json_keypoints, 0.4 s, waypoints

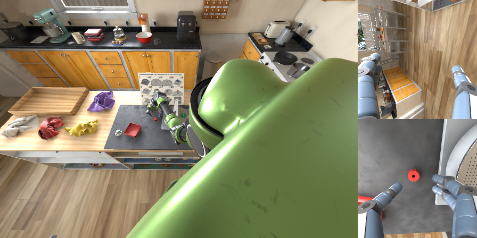R 600 -428 82, 0 0 -100, -80 -60 0, 55, tips 0 -37 145, 12 36 147, -12 36 147. L 408 408 266, 71 41 -57, -49 -28 -82, 126, tips 0 75 145, 12 -74 147, -12 -74 147. Base. Head -54 56. Camera 76 -58 922, 33 -45 -83, -81 -59 0
{"right": {"points": [600.2, -427.2, 201.5, 630.3, -405.3, 81.4, 570.0, -450.3, 81.6], "thumb": [0.0, -36.6, 145.4], "index": [11.5, 35.8, 146.8], "middle": [-11.5, 35.6, 146.9]}, "left": {"points": [322.3, 358.3, 334.5, 371.6, 387.1, 206.1, 443.7, 428.6, 326.3], "thumb": [0.0, 75.2, 145.4], "index": [11.5, -74.1, 146.5], "middle": [-11.5, -74.1, 146.5]}, "base": [0.0, 0.0, 0.000], "head": [-0.938, 0.974]}

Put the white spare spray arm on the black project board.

{"right": {"points": [535.3, -479.9, 266.1, 564.9, -459.2, 145.6, 502.6, -501.8, 146.6], "thumb": [0.0, -36.9, 145.4], "index": [11.5, 36.4, 146.8], "middle": [-11.5, 35.8, 146.8]}, "left": {"points": [322.0, 358.2, 334.6, 371.4, 387.0, 206.3, 443.4, 428.4, 326.4]}}
